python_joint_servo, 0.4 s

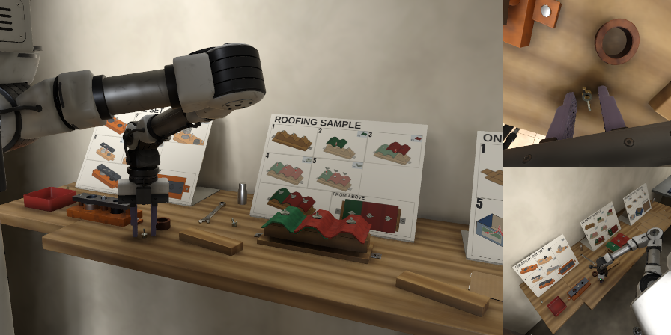R joints 59 103 -109 136 -94 68 31, 562 28 17, -1 0 -100, 71 -71 -1, 30. Torso joints 671. Base. Camera -138 -675 396, 84 50 -22, 52 -86 3
arm.servo_j([1.033, 1.791, -1.902, 2.378, -1.643, 1.182, 0.533])
arm.gripper.move(0.030)
torso.move(0.671)
base.move(0.000, 0.000, 0.000)

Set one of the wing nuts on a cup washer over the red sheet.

arm.servo_j([1.026, 1.780, -1.922, 2.371, -1.662, 1.176, 0.536])
